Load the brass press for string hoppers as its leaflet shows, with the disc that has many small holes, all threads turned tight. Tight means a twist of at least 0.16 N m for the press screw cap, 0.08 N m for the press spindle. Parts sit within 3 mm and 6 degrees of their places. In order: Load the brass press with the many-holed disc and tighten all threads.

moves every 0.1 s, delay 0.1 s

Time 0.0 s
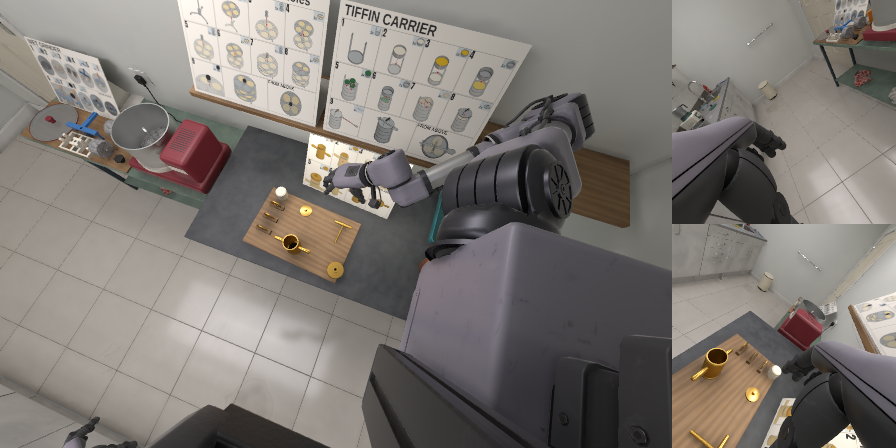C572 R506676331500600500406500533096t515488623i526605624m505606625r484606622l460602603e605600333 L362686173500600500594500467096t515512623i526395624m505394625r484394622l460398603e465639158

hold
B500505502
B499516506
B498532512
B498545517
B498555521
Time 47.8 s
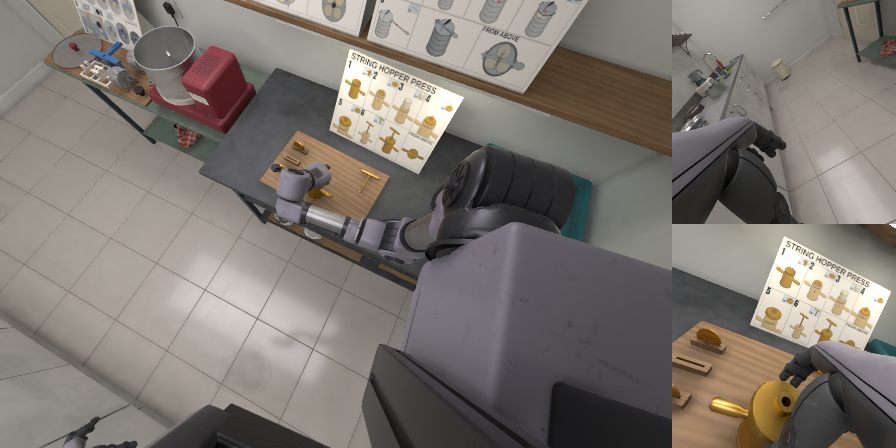C572 R481695355485598511563501578078t515500624i525593626m505593626r489540566l473538559e543652288 L361686177500600500593500464096t515512623i526395624m505394625r484394622l460398603e464639161

R502500503500444501500
R501499503500443501500
R499499503500444501500
R499499502500443501500
R499499502499444502500
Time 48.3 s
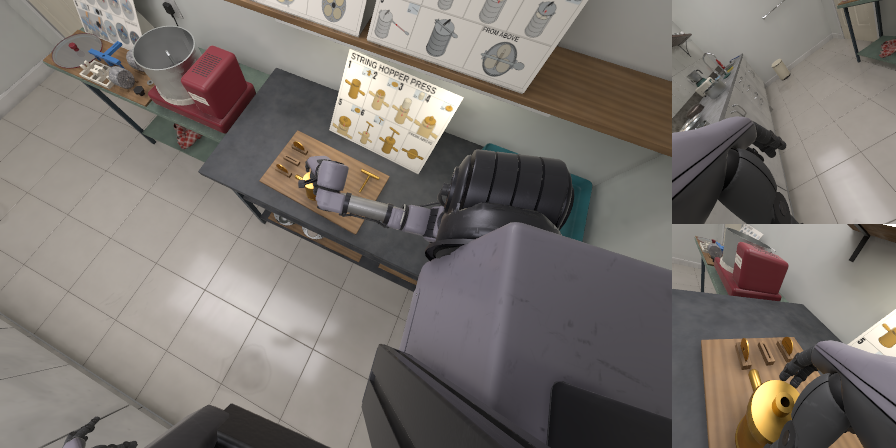C572 R481695356483598493468501595078t515500624i525593626m505593626r489540566l473538559e571647299 L361686177500600500593500464096t515512623i526395624m505394625r484394622l460398603e464639161

R499499502499445502500
R498498503499447501500
R498499502499447500500
R497499502499448500500
R497499501499447501500
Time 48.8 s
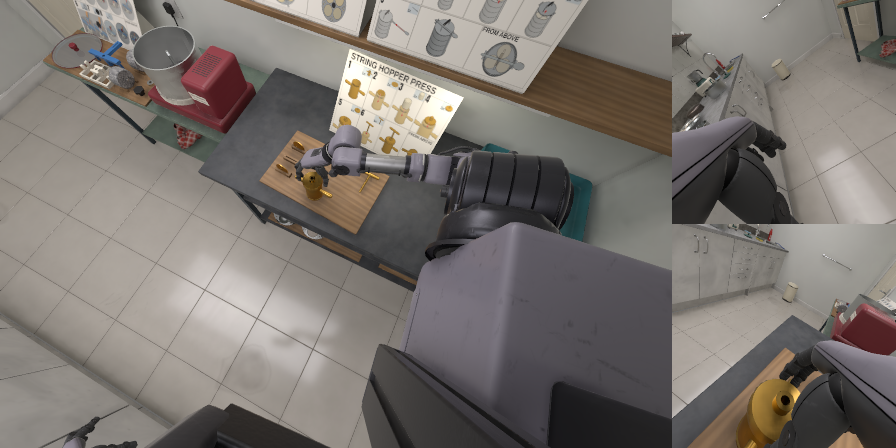C572 R481695356497598482403502525078t515500624i525593626m505593626r489540566l473538559e580631327 L361686178500600500593500464096t515512623i526395624m505394625r484394622l460398603e464639161

R497498500499445501500
R497497499499444501500
R497497498499444501500
R498498497499446500500
R498498497500450500500
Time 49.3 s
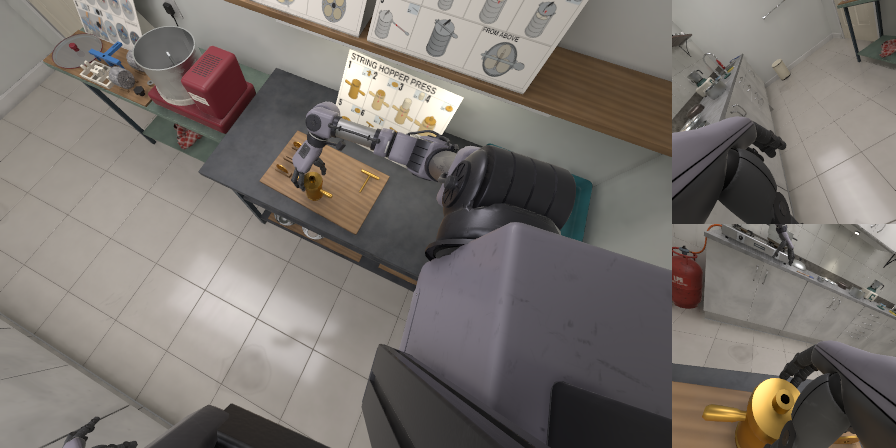C572 R481695356513599488433500426078t515500624i525593626m505593626r489540566l473538559e548633334 L361686178500600500593500464096t515512623i526395624m505394625r484394622l460398603e464639161

R499498498500459499500
R500499499500471499500
R500499499500484499500
R500499499500494499500
hold
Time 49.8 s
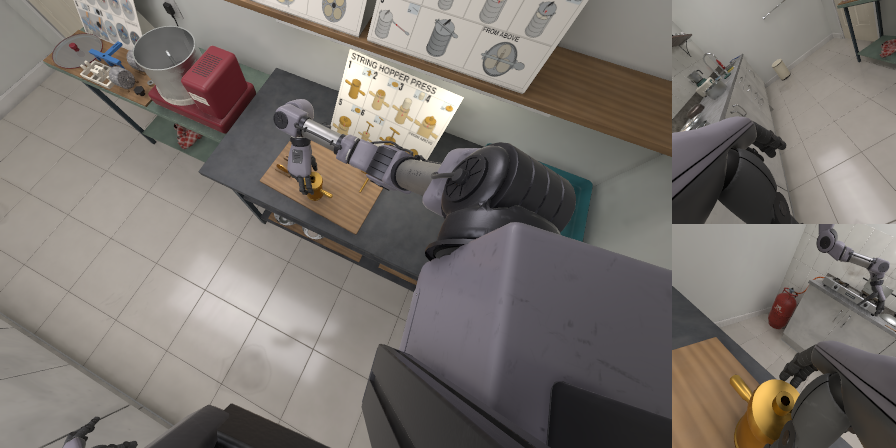C572 R481694356516599496480500402078t515500624i525593626m505593626r489540566l473538559e533634330 L361686178500600500593500464096t515512623i526395624m505394625r484394622l460398603e464639161

hold
Rt500502500m500499500
Rt500506500i500496500m500495500
Rt500509500i499492500m500492500
Rt500505500i499491500m500495500
Rt500501500i500496500m500495500
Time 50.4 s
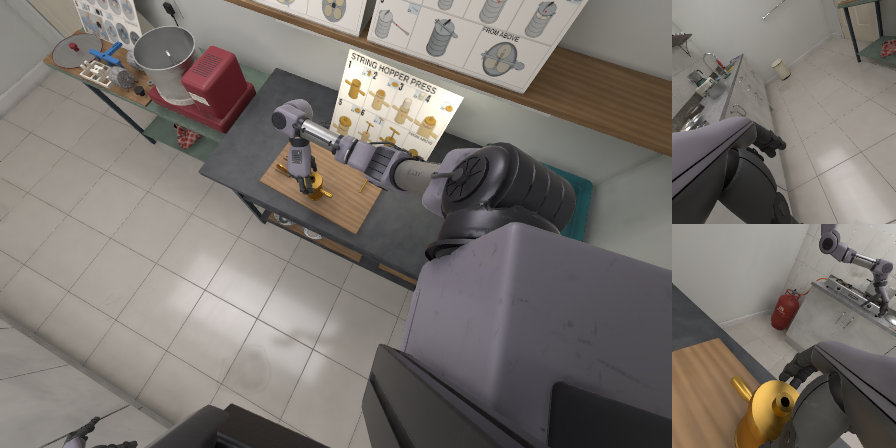C572 R481694356517599497481500402067t515506624i524588626m505588626r489540566l473538559e533634330 L361686178500600500593500464096t515512623i526395624m505394625r484394622l460398603e464639161

Rt500504500i500500499m500498499
Rt500512500i500497500m500495499r500500498l500500498
Rt501519499i500494500m500493498r500500497
R500500500500502500500i499492501m500492499l500500497
R500501500500510500500t501519499i499491500m500490499r500500497
R500502501500521500500r500500497l500500498
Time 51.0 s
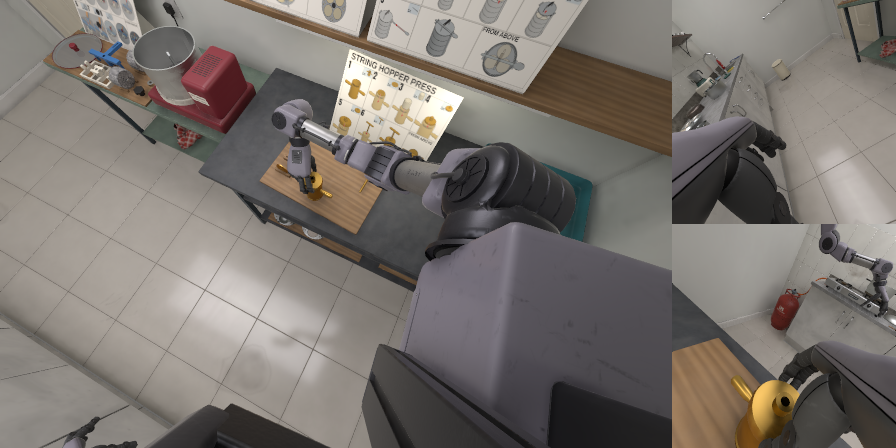C572 R481694356517598497480500402064t515508624i524587625m505587625r489540563l473538557e533634330 L361686178500600500593500464096t515512623i526395624m505394625r484394622l460398603e464639161

R501502501501534500500l500500498
R502503501501544500500r500500497l500500498
R502503501500551501500
R502503501500554501500i499491500r500501497l500501498
R503503501501555501500
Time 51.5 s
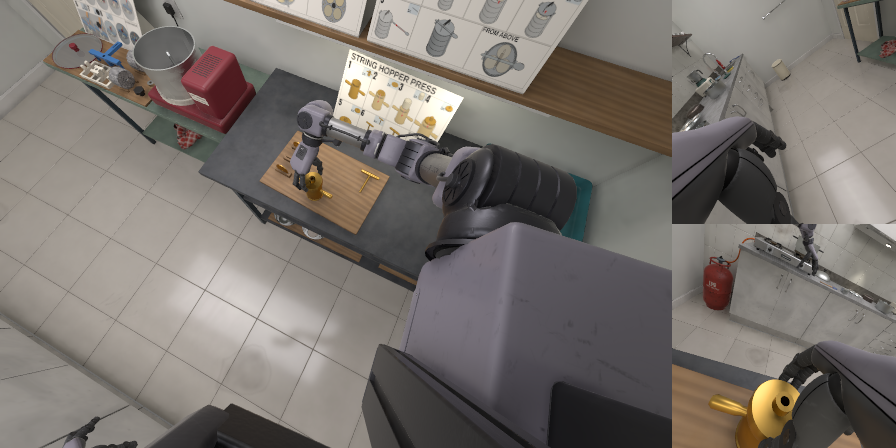C572 R481694356512598488425501434064t515508625i524587625m505586625r489540559l473538554e556632335 L361686178500600500593500464096t515512623i526395624m505394625r484394622l460398603e464639161

R503503500501556501500
R502503499501553501500r500501499l500501498
R502502499501552501500
R501502498501552501500
R501503498501553501500
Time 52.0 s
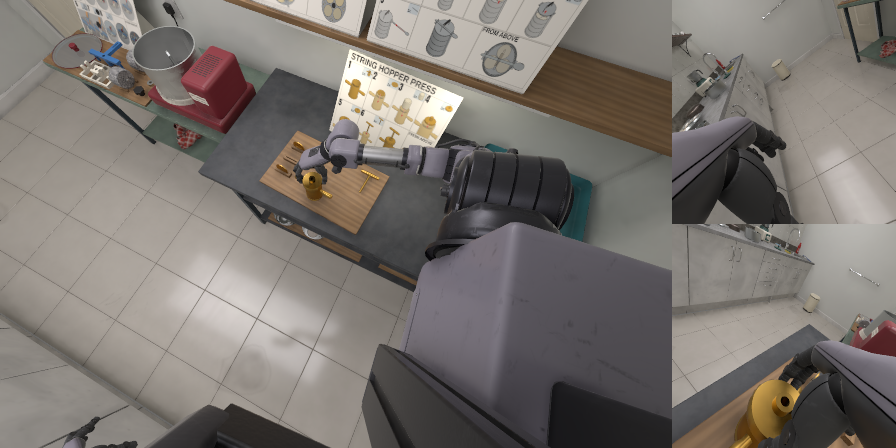C572 R481694356496599484406501533064t515507625i524587625m505586625r488542556l472539551e581634322 L361686177500600500593500464096t515512623i526395624m505394625r484394622l460398603e464639161

R501502498501556501500
R500502498502556501500
R500503498502557500500
R499502498501558500500
R499502498501556499500
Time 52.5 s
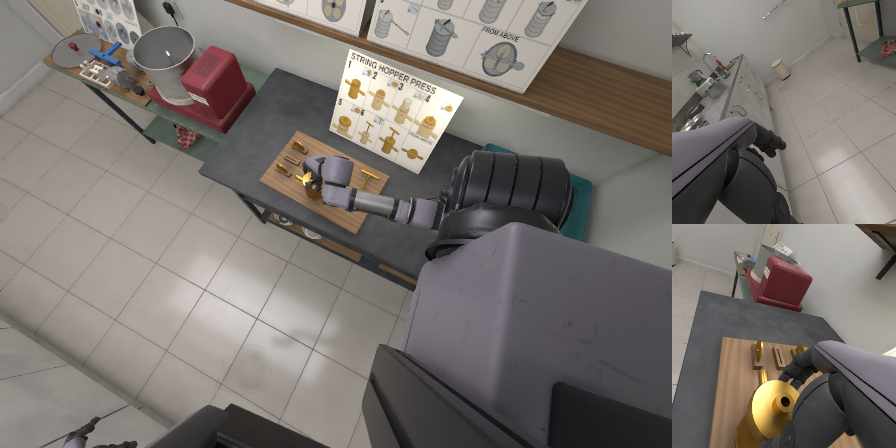C572 R481695355483599496478500598064t515507625i524586625m505586625r488542556l472539551e565650294 L361686177500600500593500464096t515512623i526395624m505394625r484394622l460398603e464639161

R499502498501557499500
R498502498501556499500
R498502499501553499500
R498502499501545499500t503520499r500501499l500501500
R498502499501534499500
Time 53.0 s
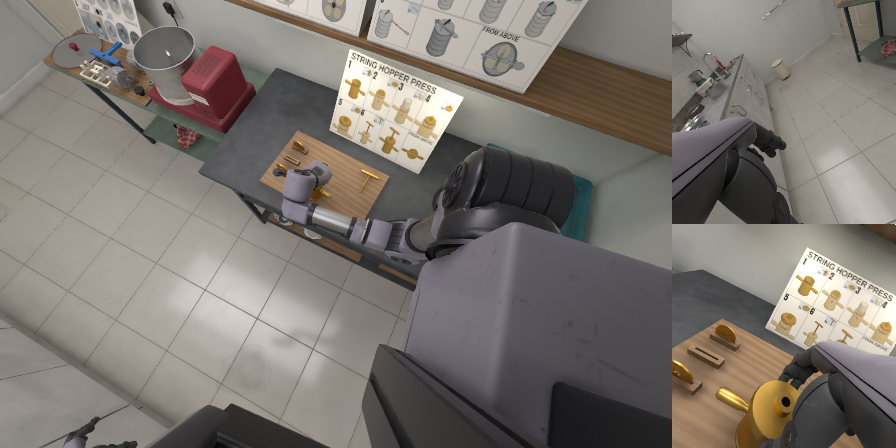C572 R481695355487598512569500573064t513507624i524586625m505586625r488542556l472539551e538651289 L361686177500600500593500464096t515512623i526395624m505394625r484394622l460398603e464639161

R499502500500521499500
R499502500500509499500
hold
R500502500t504520499
Rt504519499i499492500
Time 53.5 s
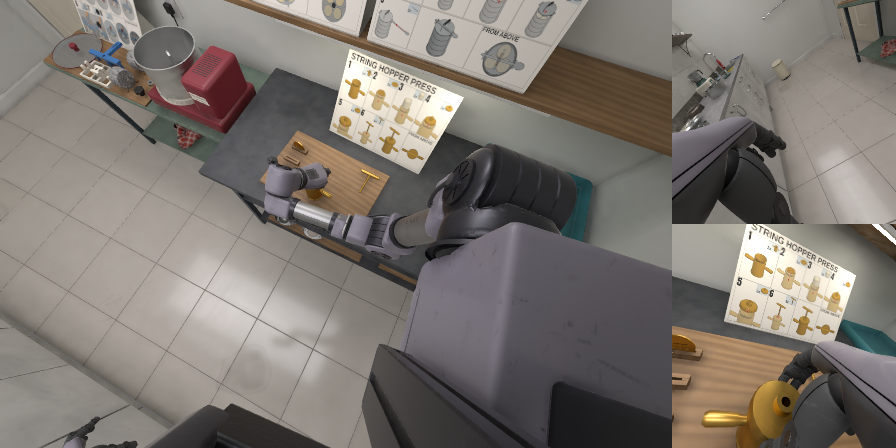C572 R481695355491598515585500553064t514507624i524586625m505586625r488543555l472540551e532650291 L361686177500600500593500464096t515512623i526395624m505394625r484394622l460398603e464639161

Rt502509500i500496500m500496500
Rt499500500i500501500m500500501
Rt499500500m500501500
Rt499499500
Ri500501500m500501499
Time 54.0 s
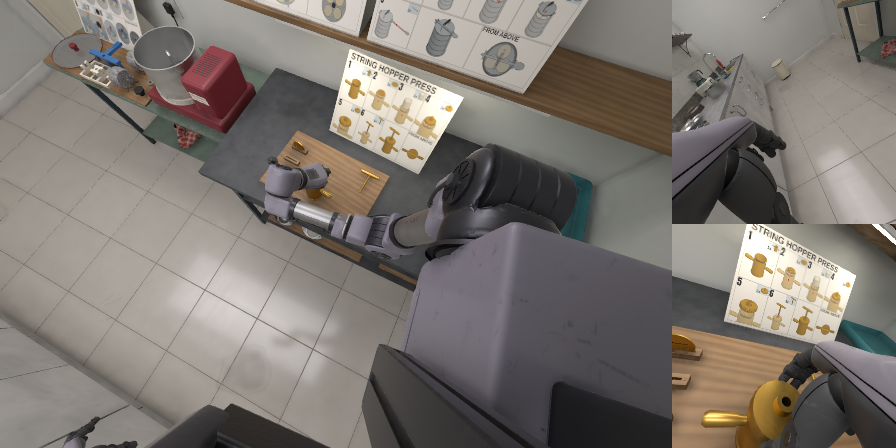C572 R481695355491598515585499553067t514505624i524588625m505588626r488543555l472540551e532650291 L361686178500600500593500464096t515512623i526395624m505394625r484394622l460398603e464639161

Rt500499500i500502500m500501500
Rt500495500i501505500m500506500r500499501l500500501
Rt501495500m500505500r500499505l500499504
Rr500497506l500499504
Rt501499500r500498507l500499505
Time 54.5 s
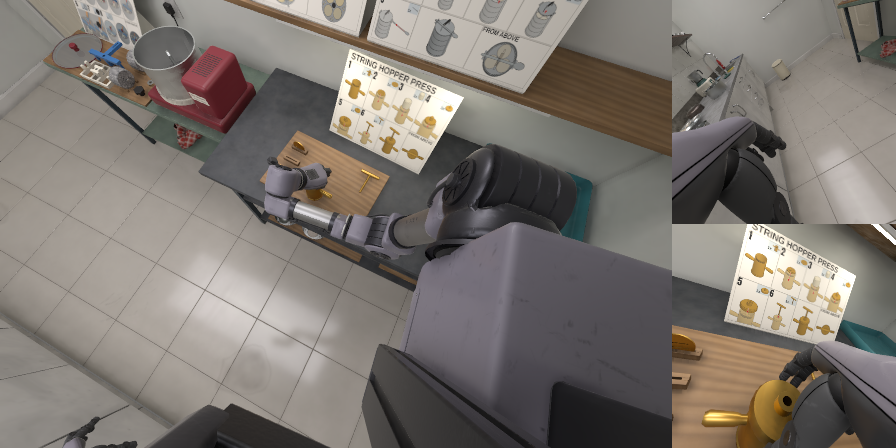C572 R481695355491598515585499553077t514500624i525593625m505593625r488541560l472539554e532650291 L361686178500600500593500464096t515512623i526395624m505394625r484394622l460398603e464639161

R500500500500494500500r500499505l500499504
R501500500500484500500r500500504l500499504
R502500500500471500500l500499502
R502500501500459500500l500499501
R502500502500452500500
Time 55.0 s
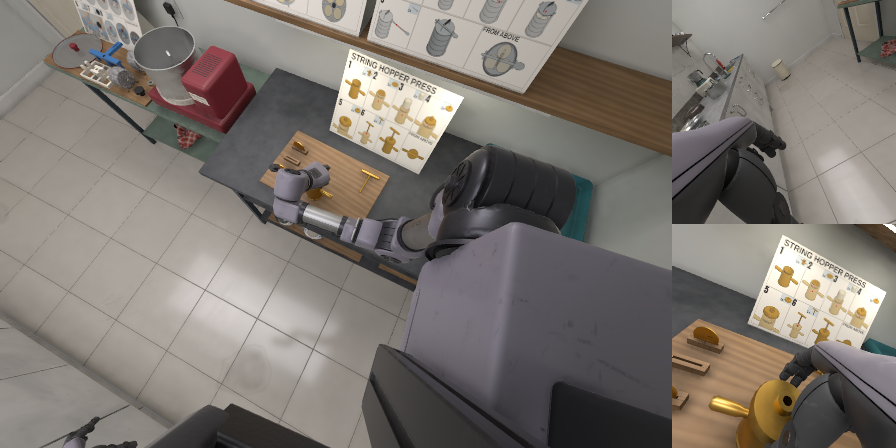C572 R481695355487599510559499581078t515500624i525593625m505593625r489540566l473538559e543652288 L361686177500600500593500464096t515512623i526395624m505394625r484394622l460398603e464639161

R501500503500446500500
R501499503500443500500
R500499502500443500500
R500499502499444501500
R499499502499443501500
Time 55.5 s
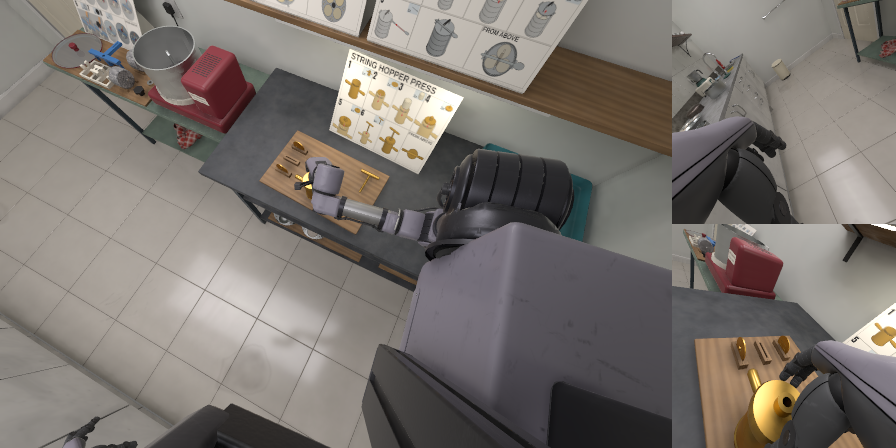C572 R481695356485599496472500596078t515500624i525593625m505594625r489540566l473537559e565650294 L361686177500600500593500464096t515512623i526395624m505394625r484394622l460398603e464639161

R499498503499445501500
R498498502499446501500
R498499502499447500500
R499499502498449500500
R498498501498449500500
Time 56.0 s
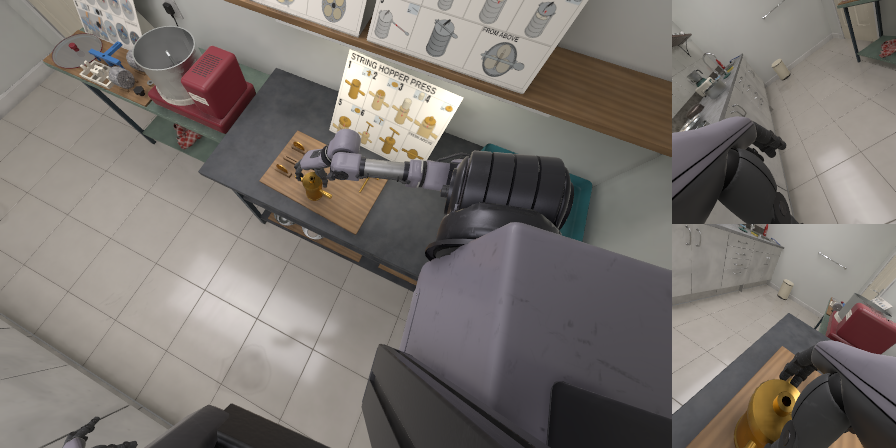C572 R481695356498599484402501521078t515500624i525593625m505594625r489540566l473537559e579632327 L361686177500600500593500464096t515512623i526395624m505394625r484394622l460398603e464639161

R498498501499446500500
R497498500498445500500
R497498499498443500500
R497497498498443500500
R498498498498447499500
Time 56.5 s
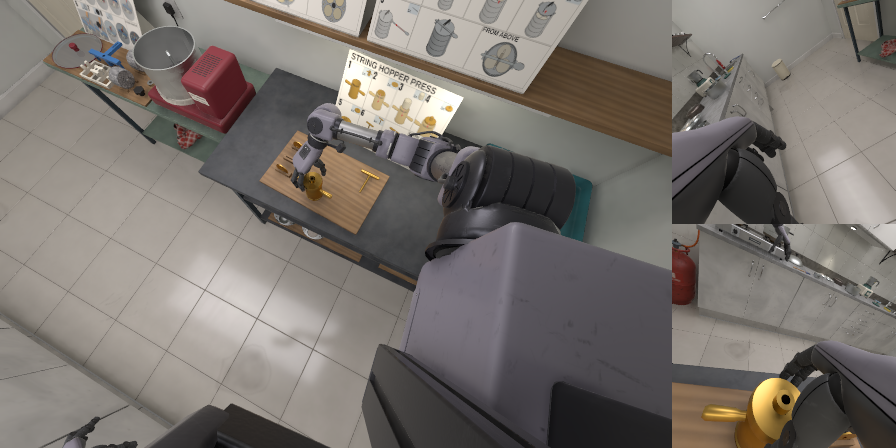C572 R481695356511599488423501436078t515500624i525593625m505594625r489540566l473537559e560631335 L361686178500600500593500464096t515512623i526395624m505394625r484394622l460398603e464639161

R499498498499453499500
R499498498499463499500
R499498499500475498500
R500499499500487498500
hold
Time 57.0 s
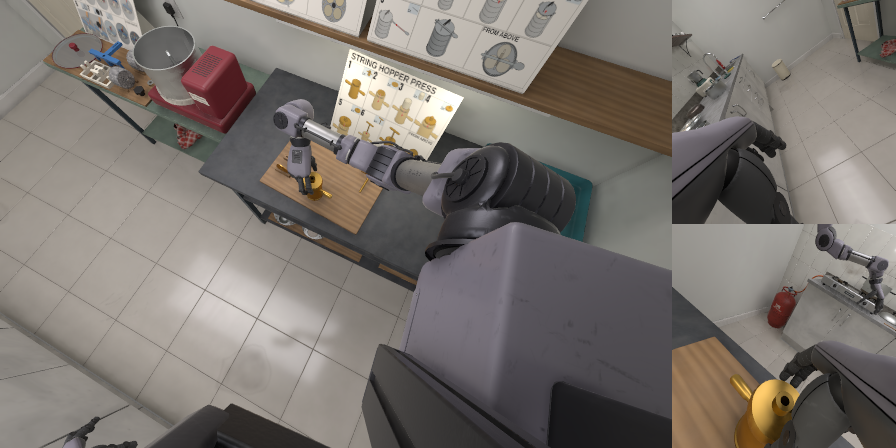C572 R480694356516599497480500402078t515500624i525593625m505594625r489540566l473537559e534634330 L361686178500600500593500464096t515512623i526395624m505394625r484394622l460398603e464639161

hold
hold
Rt500502500i500497500m500497500
Rt500506500i499494500m500494500
Rt500509500i500495500m500491500
Rt500504500i500495500m500495500
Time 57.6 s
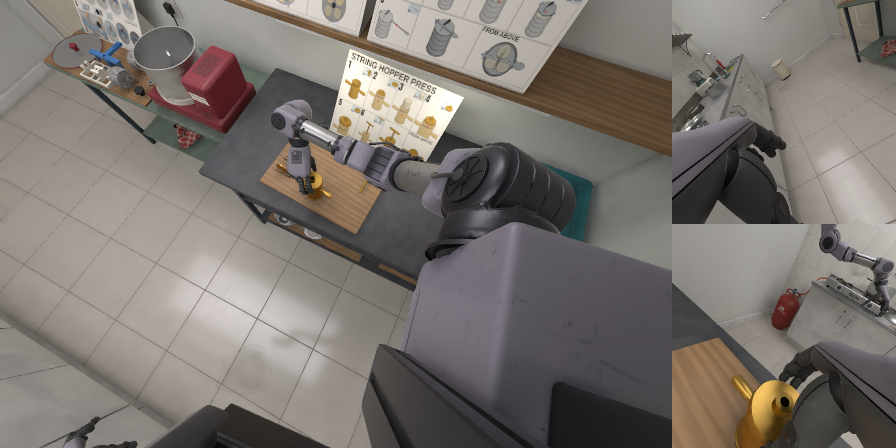C572 R480694356517598497481500402068t515505624i524588625m505588625r489540566l473537559e532634330 L361686178500600500593500464096t515512623i526395624m505394625r484394622l460398603e464639161

Rt501500500i500495500m500499500
Rt500504500i500498500m500498500
Rt501512500i500496500m500495499r500500498l500500498
Rt501519499i500493500m500491499r500500497
R500500501500504500500i499492500l500500497
R500501501500513500500t501518499i499491500m500490499r500500497
R500502501500525500500i499490500r500500497l500500498
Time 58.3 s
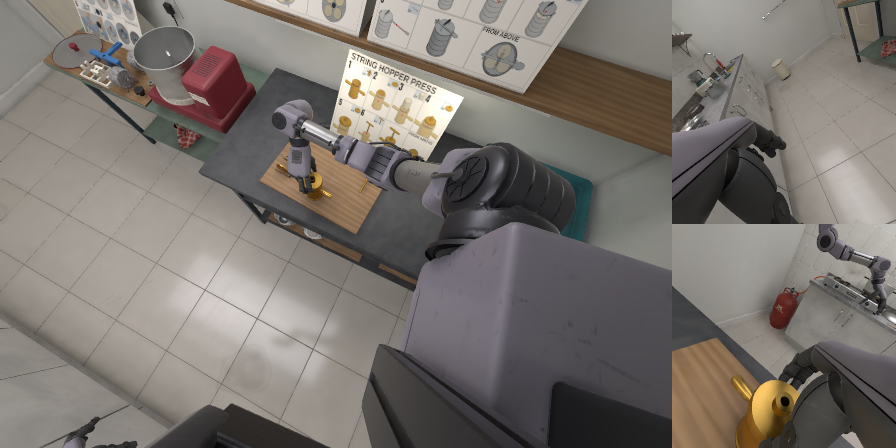C572 R480695356517598496473500404064t515508624i524587625m505586625r489540562l473537556e535634331 L361686178500600500593500464096t515512623i526395624m505394625r484394622l460398603e464639161

R501502501501537501500l500500498
R502502501501547501500r500501497l500500498
R502502501501553501500
R502503501500555501500r500501497l500501498
R503503501500556501500
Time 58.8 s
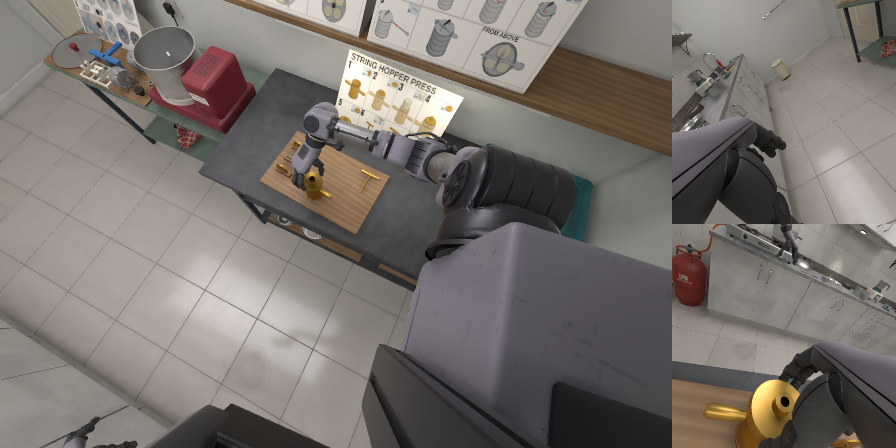C572 R481695356510599487415502447064t515507625i524586625m505586625r488541558l473537554e558632334 L361686178500600500593500464096t515512623i526395624m505394625r484394622l460398603e464639161

R503503500501556501500
R502502499501553501500t500519499r500501499l500501499
R502502498501553501500
R501502498501554501500
R501502498501554501500i500492500r500501499l500501499
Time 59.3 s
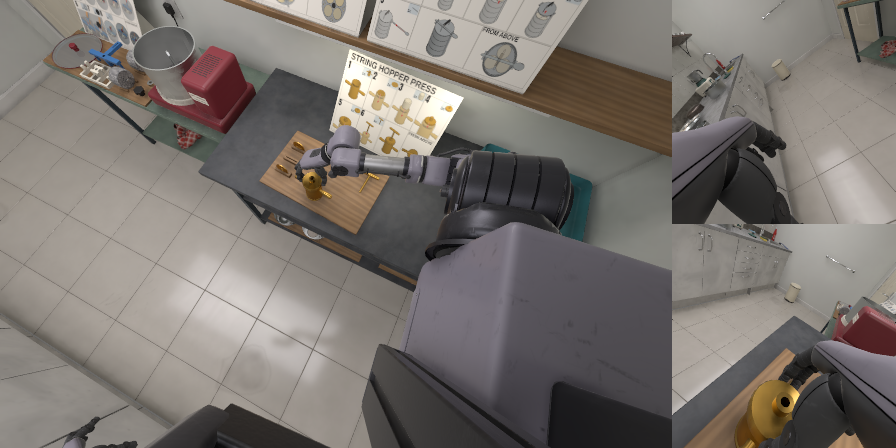C572 R481695356493599485414501550064t514507625i524586626m505585625r488542556l472539552e580636319 L361686178500600500593500464096t515512623i526395624m505394625r484394622l460398603e464639161

R501502498502554500500
R500502498502556500500
R499502497502557500500
R499502498501556500500
R499502498501557500500
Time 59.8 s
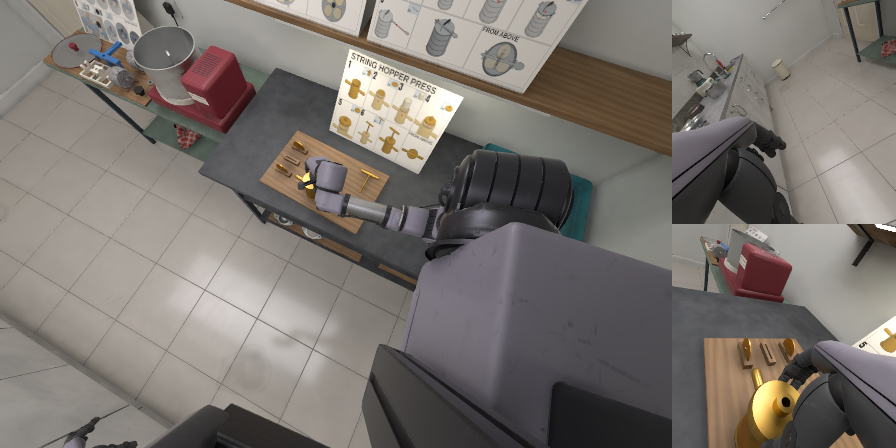C572 R481695356483599499496500600064t513507624i524586626m505586625r488543555l472540551e562650292 L361686178500600500593500464096t515512623i526395624m505394625r484394622l460398603e464639161

R498502498501556499500t503519499
R498502498501554499500
R497502498501551499500
R497501499501540499500
R498501499501528499500
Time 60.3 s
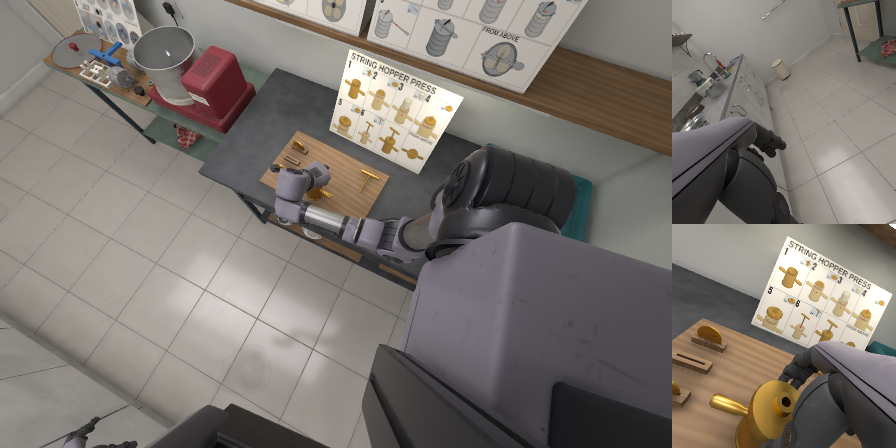C572 R481695355488599513573500569064t513507624i524586626m505586625r488543555l472540551e540652288 L361686178500600500593500464096t515512623i526395624m505394625r484394622l460398603e464639161

R499502499500516499500t504519499
hold
R499501500500501499500
hold
Rt503514499i499493500m500493499
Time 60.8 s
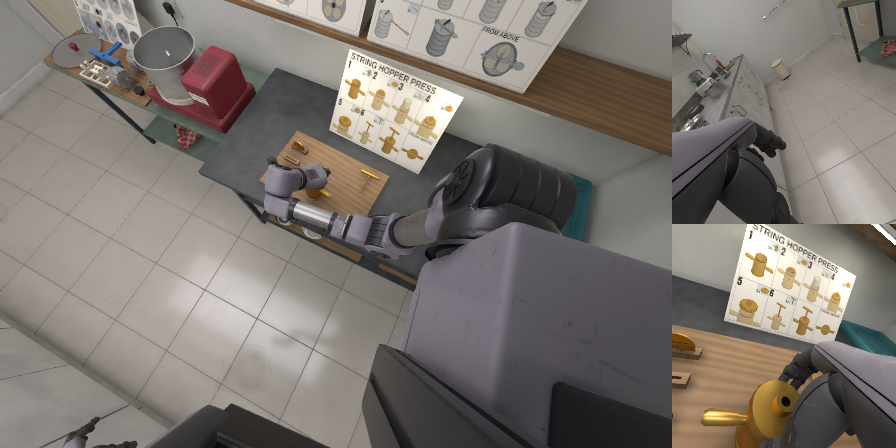C572 R481695355492599515585499553064t514507625i524586626m505586625r488543555l472540551e532650291 L361686177500600500593500464096t515512623i526395624m505394625r484394622l460398603e464639161

Rt501505500i500498500m500498500
Rt499500500i500501500m500501500
Rt500499500
Rt500499500
Rt500499500i500501500m500501500
Rt500497500i500503500m500503500
Rt500495500i501506500m500506500r500499503l500499502
Rt501496500i500504500r500497506l501498505
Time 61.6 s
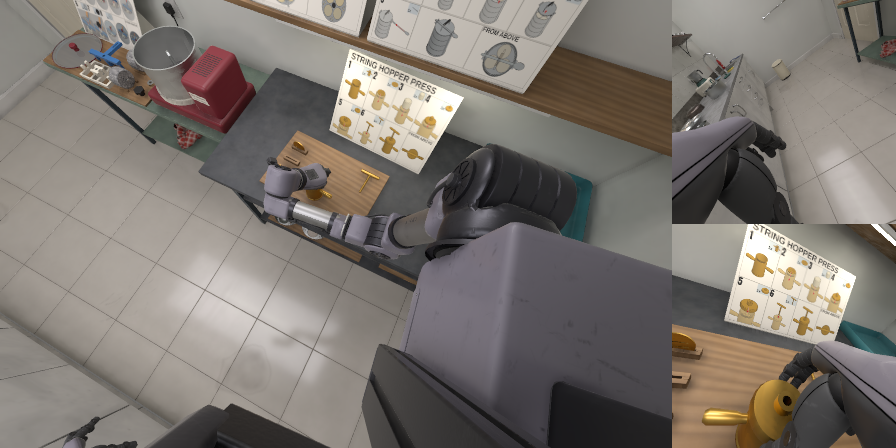C572 R481695355492599515585499553073t514503624i525591626m505591626r488543556l472540551e532650291 L361686177500600500593500464096t515512623i526395624m505394625r484394622l460398603e464639161

Rm500503500r500498507l501498506
R500500500500499500500t501499500r500498506l500499505
R500500500500490500500r500500505l500500503
R501501500500479500500r500500503l500500502
R502501500500466500500
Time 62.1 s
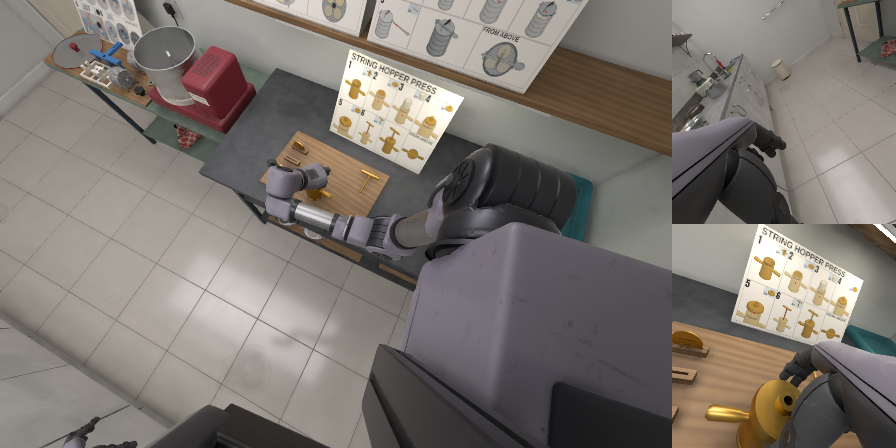C572 R480695355491599514579499561078t515500624i525593626m505594625r489540565l473538558e533651290 L361686178500600500593500464096t515512623i526395624m505394625r484394622l460398603e464639161

R502500501499456500500l500500501
R502499502500449500500
R501499503500446500500
R501500502500443500500
R501499502499444501500
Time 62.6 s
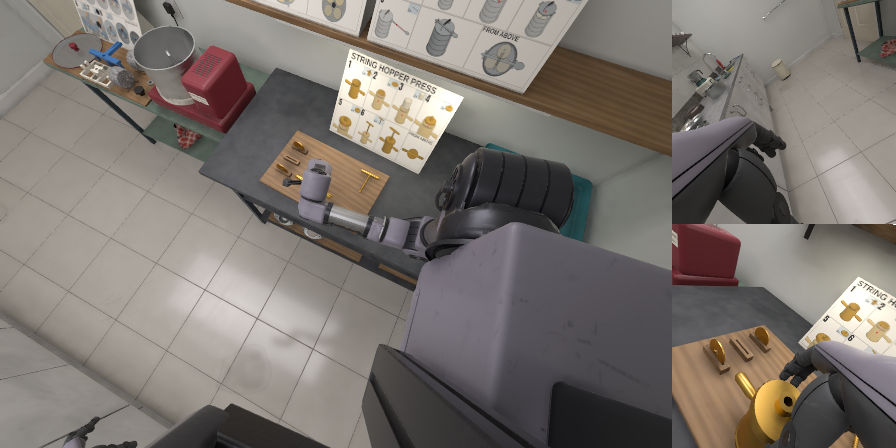C572 R481696356485599500495499600078t515500624i525593626m505594625r489540566l473538559e561651291 L361686177500600500593500464096t515512623i526395624m505394625r484394622l460398603e464639161

R500499502499443501500
R499498502499444501500
R499498502499443501500
R499498502499445500500
R499499502498446500500
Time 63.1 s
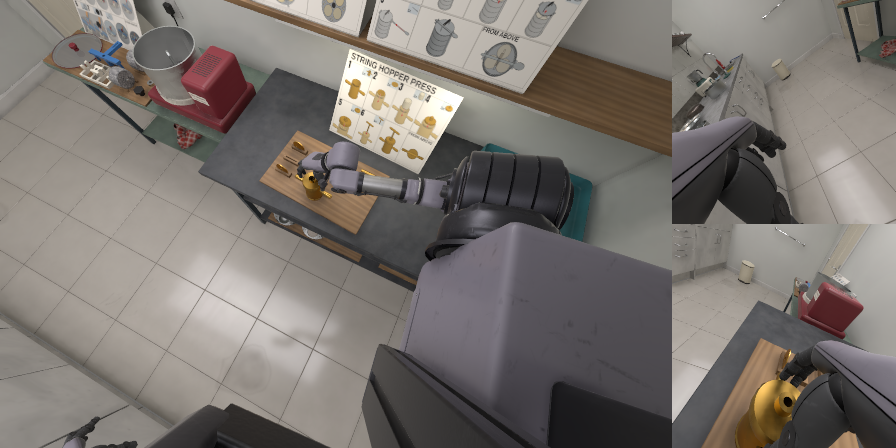C572 R481695356492599488417500556078t515500624i525593626m505594625r489540566l473538559e579640312 L361686178500600500593500464096t515512623i526395624m505394625r484394622l460398603e464639161

R498499502498447500500
R498498502498447500500
R498498501498445500500
R497497500498444500500
R496497499498444500500
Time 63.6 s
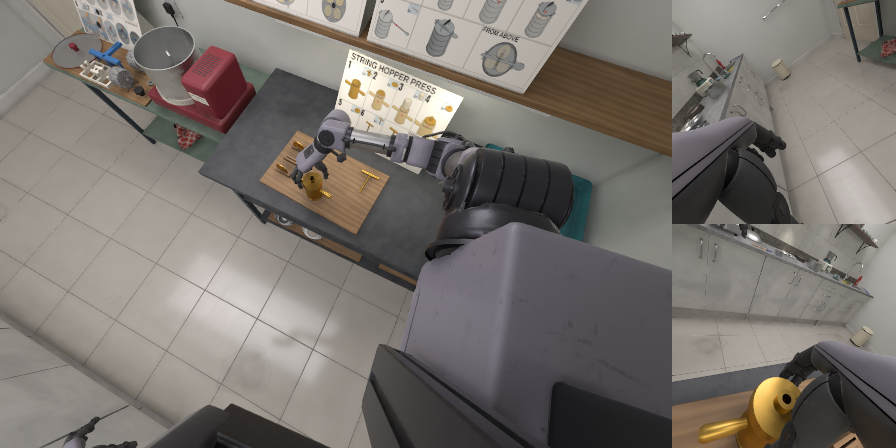C572 R481695356509599487412502453078t515500624i525593626m505594625r489540566l473538559e564631334 L361686178500600500593500464096t515512623i526395624m505394625r484394622l460398603e464639161

R497498498498445500500
R498498498498449499500
R499498498499457498500
R499498498499469498500
R500499499499482498500
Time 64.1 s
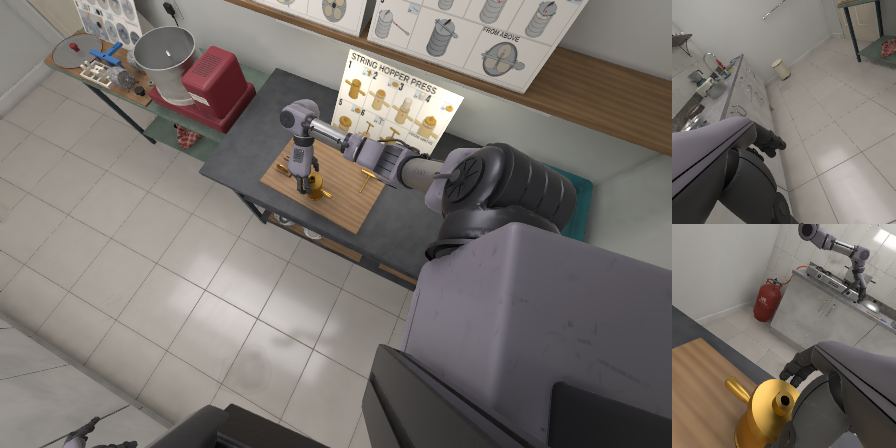C572 R480695356516599496474500403078t515500624i525593626m505594625r489540566l473538559e535634331 L361686177500600500593500464096t515512623i526395624m505394625r484394622l460398603e464639161

R500499500500492499500
hold
hold
R500500499
hold
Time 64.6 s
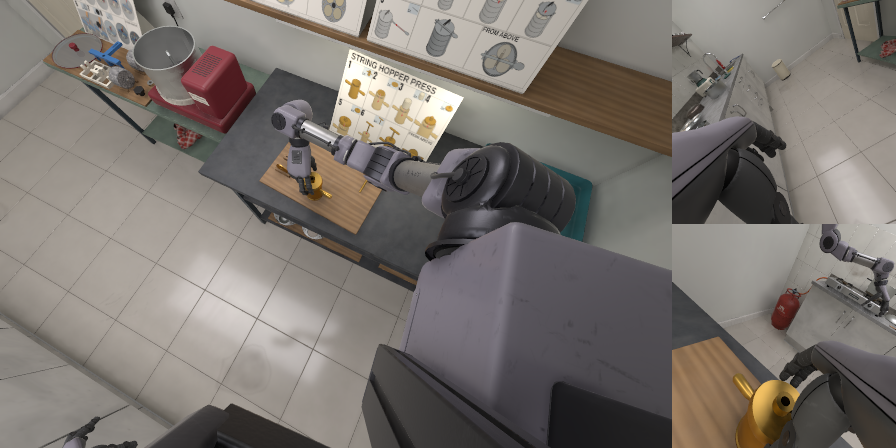C572 R480695356517599497481500402078t515500624i525593626m505594625r489540566l473538559e532634330 L361686177500600500593500464096t515512623i526395624m505394625r484394622l460398603e464639161

Rt500503500i500498500m500497500
Rt500507500i500495500m500494500
Rt500505500i499492500m500491500
Rt500505500i500496500m500495500
Rt500505500i500501500m500495500
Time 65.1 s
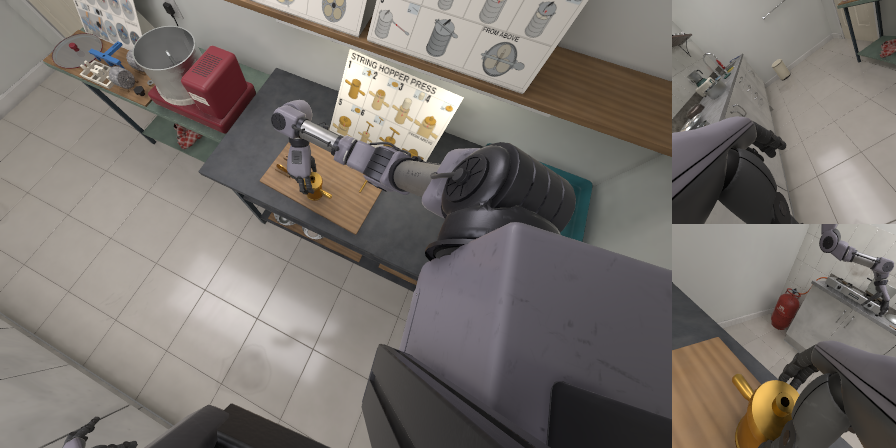C572 R480695356517598497481500402066t515506624i524589626m505587626r489540566l473538559e532635330 L361686178500600500593500464096t515512623i526395624m505394625r484394622l460398603e464639161

Rt500503500i500499500m500499500
Rt500509500i500495500m500496499r500500499l500500499
Rt501516500i499492500m500492499r500500497l500500497
R500500500500504500500t501518499i499492500m500491498
R500501501500513500500t501519499i499491500m500490499r500500497
R500502501500525500500r500500497l500500498
R501502501500537501500l500500498
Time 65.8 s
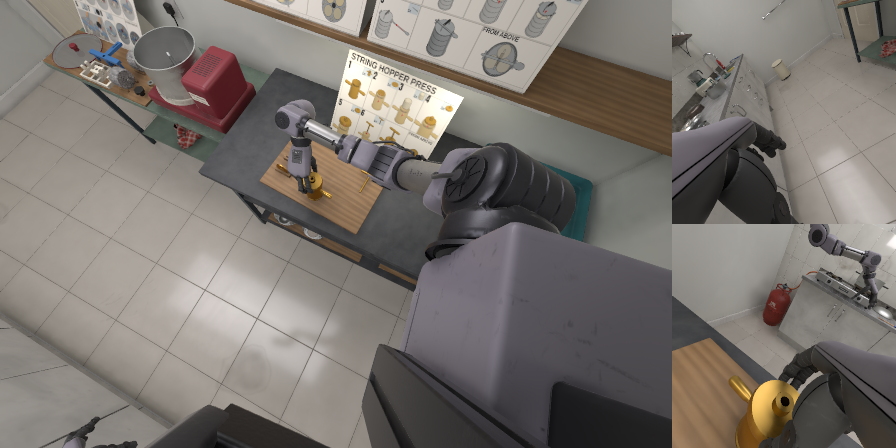C572 R480695356517598494462501407064t515508625i524587626m505586625r489540561l473538556e538634332 L361686177500600500593500464096t515512623i526395624m505394625r484394622l460398603e464639161

R502503501501546501500r500500497l500500498
R502503501501553501500l500501498
R502503501500555501500r500501497l500501498
R503503500500556501500
R503503500501556501500r500501498l500501498
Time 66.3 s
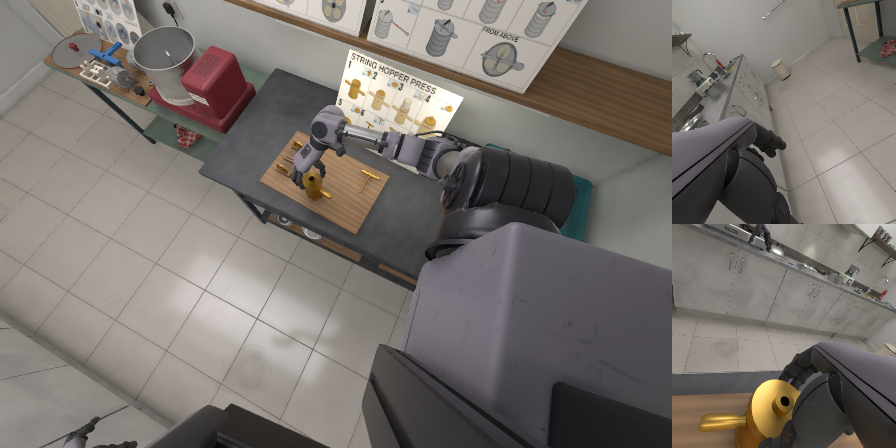C572 R481695356506599484403502475064t515508625i524587626m505586625r488541557l473539553e570630334 L361686178500600500593500464096t515512623i526395624m505394625r484394622l460398603e464639161

R502503499501554501500
R501502498501552501500
R501502498501552501500r500501499l500501499
R501503498502554501500
R500502498502556501500
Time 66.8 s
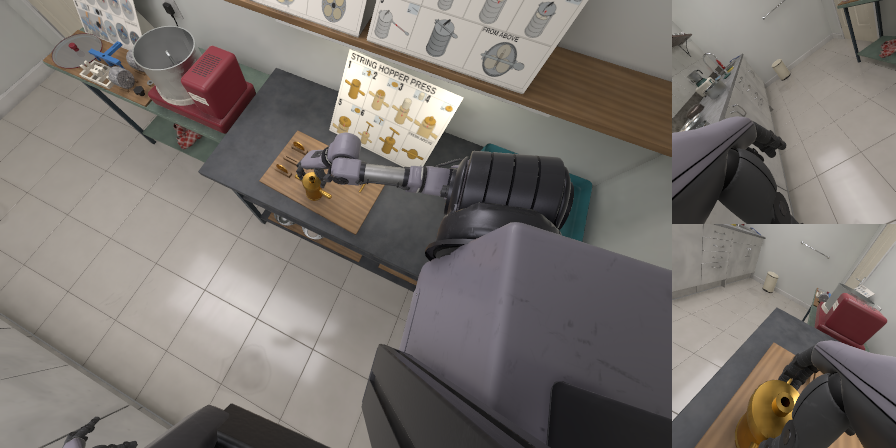C572 R481695356490599487425501566064t515507625i524586626m505586625r488542556l472540551e579639313 L361686178500600500593500464096t515512623i526395624m505394625r484394622l460398603e464639161

R500502498502556500500
R499502498501557500500
R499502498501558500500
R499502498502556500500
R498502498502556499500
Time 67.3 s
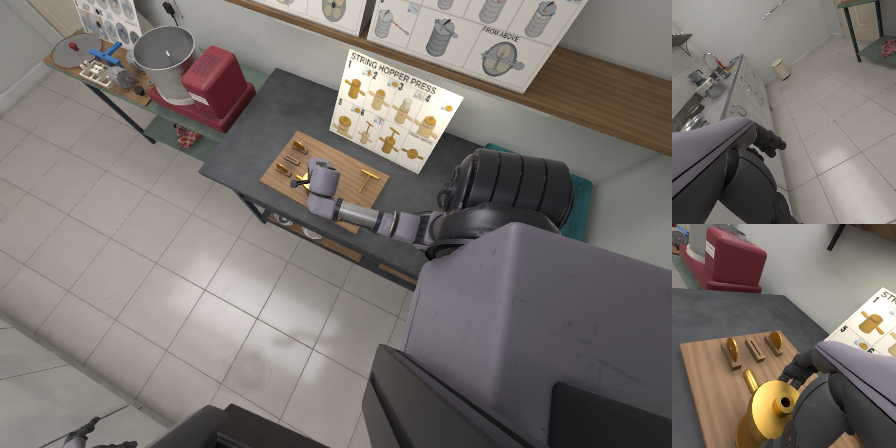C572 R481695356483599502516500599064t514507624i524586626m505586625r488543556l472540551e557652289 L361686177500600500593500464096t515512623i526395624m505394625r484394622l460398603e464639161

R497502498501555499500
R497502499501549499500t503519499
R498502499501540499500
R498502499501530499500
R499502500500516499500
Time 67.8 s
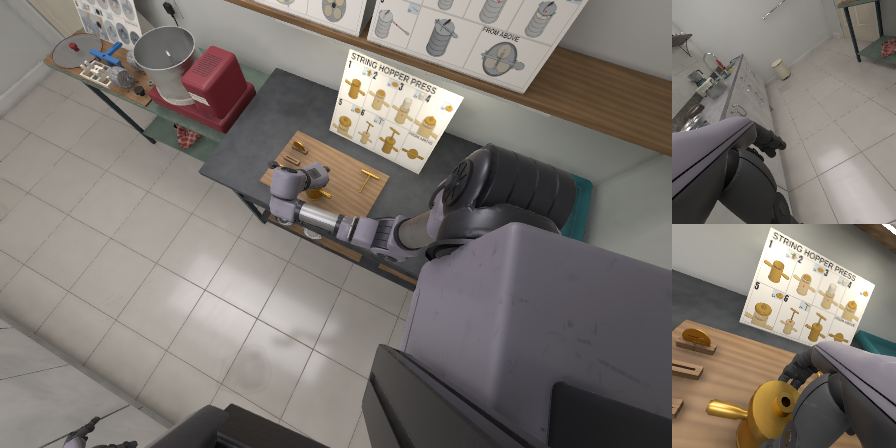C572 R481695355490598515582500557064t514507624i524586626m505586625r488543556l472540551e533651290 L361686178500600500593500464096t515512623i526395624m505394625r484394622l460398603e464639161

Rt504519499
R499502500500501499500
hold
hold
hold
